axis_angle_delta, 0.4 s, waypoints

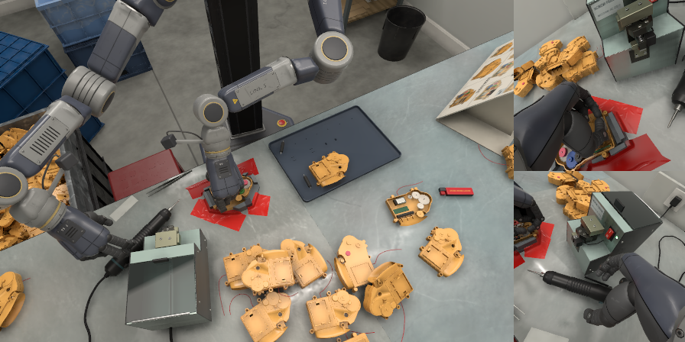R 562 -435 82, -23 20 -95, 85 51 -10, 60, tips 15 10 124, 23 84 125, 6 85 125, -10 40 66, -21 39 60. L 522 -206 25, 0 -19 -98, -99 -12 2, 0, tips 18 -39 105, 19 -55 108, 7 -45 63, -10 -43 56, -22 -42 51. Base. Camera 883 -178 738, -50 11 -86, 28 96 -4

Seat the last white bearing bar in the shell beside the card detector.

right position: 0.0 0.0 0.0; gripper: 6.0; thumb: 0.0 0.0 0.0; index: 0.1 0.1 0.0; middle: 0.0 0.0 0.0; ring: 0.0 0.0 0.0; little: 0.0 0.0 0.0
left position: -0.3 -0.1 0.0; rotation: -0.10 0.78 -0.61 0.2; thumb: 0.1 -0.3 -0.3; index: 0.1 0.6 -0.3; middle: 0.0 0.0 0.0; ring: 0.0 0.1 0.0; little: 0.0 0.0 0.0
base: 0.0 0.0 0.0
